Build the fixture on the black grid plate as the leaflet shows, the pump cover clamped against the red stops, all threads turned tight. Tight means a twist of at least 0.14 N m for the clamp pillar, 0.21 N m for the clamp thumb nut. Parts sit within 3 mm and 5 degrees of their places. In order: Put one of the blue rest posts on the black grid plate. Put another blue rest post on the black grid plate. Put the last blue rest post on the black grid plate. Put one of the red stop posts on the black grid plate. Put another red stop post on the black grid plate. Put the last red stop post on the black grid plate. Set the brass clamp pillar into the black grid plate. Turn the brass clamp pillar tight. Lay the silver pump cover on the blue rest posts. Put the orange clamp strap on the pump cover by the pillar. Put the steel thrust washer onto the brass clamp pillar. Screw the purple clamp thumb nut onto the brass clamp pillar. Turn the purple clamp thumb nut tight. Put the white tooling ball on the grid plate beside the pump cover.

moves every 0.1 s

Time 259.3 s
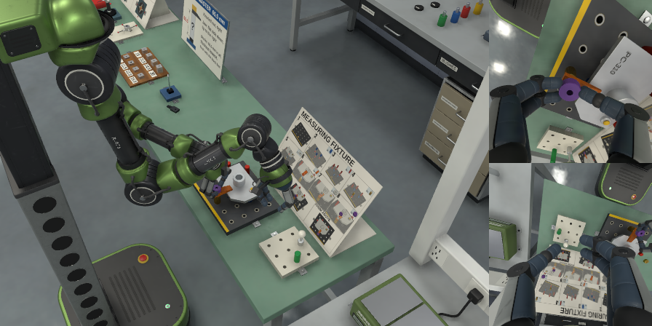C547 R521764463500600500422500562028t500477646i512522646m488522647e434752472 L478823525500600499560501580020t500519629i512481630m488482630e393747550

Lt500494497i500505498m500505497
Lt500501500i500499500m500499500
Lt500502500i500498500m500498500
Lt500503500i500497500m500497500
Lt500504500i500496500m500495500
Lt500505500i500495500m500495500
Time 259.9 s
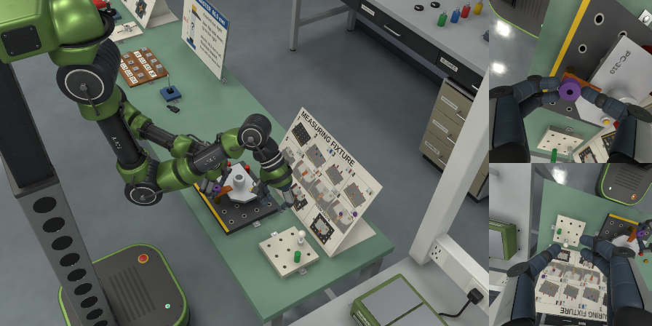C547 R522764463500600500422500562028t500477646i512522646m488522647e434752472 L478822525500600500560500580029t500523629i512477630m488478630e393747550

Li500497500
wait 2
Li500500501
hold
L498497501
R502503503 L498487502
R507508506 L496474505
